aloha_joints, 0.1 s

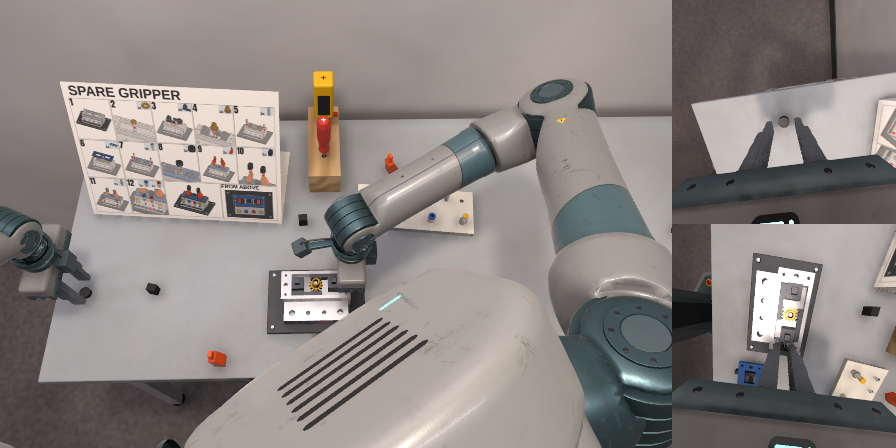R joints 68 31 -109 122 57 -76 25, 404 -108 71, -1 0 -100, 96 -29 -1, 14. L joints 78 52 -119 89 81 -52 -65, 570 408 36, 0 0 -100, 96 -29 0, 39. Torso joints 930. Base. Camera 72 36 1053, 42 -15 -90, -31 -95 1
[1.360, 0.900, -2.075, 1.545, 1.422, -0.902, -1.136, 0.31, 1.184, 0.535, -1.904, 2.124, 0.994, -1.326, 0.440, 0.11, 0.930, 0.000, 0.000, 0.000]

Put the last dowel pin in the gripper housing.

[1.360, 0.900, -2.075, 1.545, 1.422, -0.902, -1.137, 0.31, 1.188, 0.536, -1.902, 2.128, 0.999, -1.329, 0.440, 0.17, 0.930, 0.000, 0.000, 0.000]
